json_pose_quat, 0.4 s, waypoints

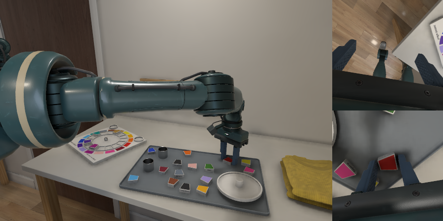R 337 -671 22, -1 0 -100, 80 59 -1, 39. L 499 161 222, 0 0 -100, 0 -100 0, 110. Base. Camera -356 -425 450, 95 -2 -32, -3 -100 -2
{"right": {"position": [0.337, -0.671, 0.022], "rotation": [0.002, -0.450, -0.893, 0.004], "gripper": 0.039}, "left": {"position": [0.499, 0.161, 0.222], "rotation": [0.000, -1.000, 0.000, 0.000], "gripper": 0.110}, "base": [0.000, 0.000, 0.000]}

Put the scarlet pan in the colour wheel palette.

{"right": {"gripper": 0.028}}
